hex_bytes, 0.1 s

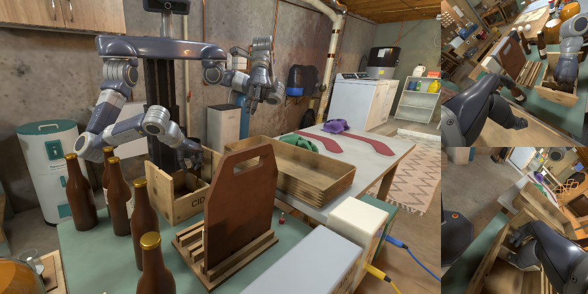R -100 363 714, 4 100 4, 74 -6 67, 20, tips 15 29 125, 24 65 126, 6 64 125, -10 40 66, -22 39 59. L 103 143 765, -16 99 1, 1 -1 100, 83, tips 15 1 124, 23 -97 126, 6 -98 125, -10 -41 66, -22 -39 59. Base. Camera 463, 1 36 93, 100 -3 0

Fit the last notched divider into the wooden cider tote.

80176E72780281985DCA180080080080080080080080080080080080080080080082D73F8768077F678F53B8017BB80080683280080083B800800800800800800800800800800
